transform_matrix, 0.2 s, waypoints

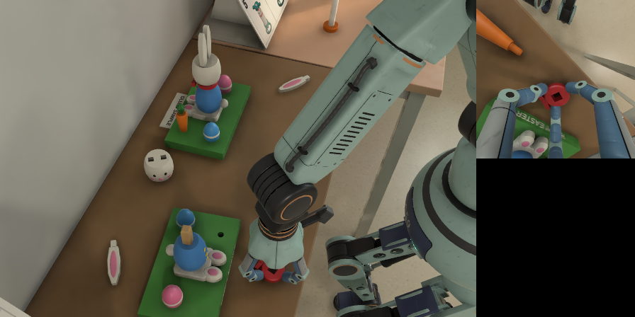R 357 141 19, -1 -1 -100, 12 99 -1, 36, tips 0 -23 146, 23 13 147, -24 14 146. Base. Camera 434 507 807, -3 -61 -79, -100 5 0
matrix: -0.993 0.118 -0.010 0.357 0.118 0.993 -0.006 0.141 0.009 -0.007 -1.000 0.019; gripper: 0.036; thumb: 0.000 -0.023 0.146; index: 0.023 0.013 0.147; middle: -0.024 0.014 0.146
base: 0.000 0.000 0.000

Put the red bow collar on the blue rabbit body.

matrix: -0.965 0.263 -0.011 0.361 0.263 0.965 -0.004 0.141 0.009 -0.007 -1.000 0.043; gripper: 0.021; thumb: 0.000 -0.012 0.142; index: 0.009 0.005 0.140; middle: -0.010 0.006 0.140
